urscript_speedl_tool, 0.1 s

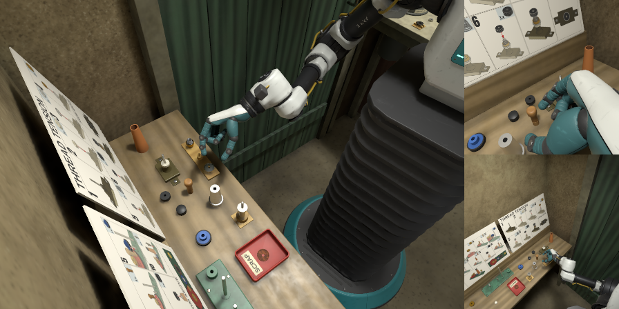R -54 642 478, -24 68 -70, -96 -6 26, 23, tips 15 21 125, 15 74 126, 7 44 74, -10 40 66, -22 39 59. Base. Camera 774, -1 80 59, 100 1 0

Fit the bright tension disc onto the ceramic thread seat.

speedl(in_tool([-0.111, 0.068, 0.010, -0.44, 0.06, 0.53]), a=5)
rq_move(194)
set_thumb([0.000, 0.000, 0.000])
set_index([0.000, 0.000, 0.000])
set_middle([0.000, 0.000, 0.000])
set_ring([0.000, 0.000, 0.000])
set_little([0.000, 0.000, 0.000])
set_base([0.000, 0.000, 0.00])
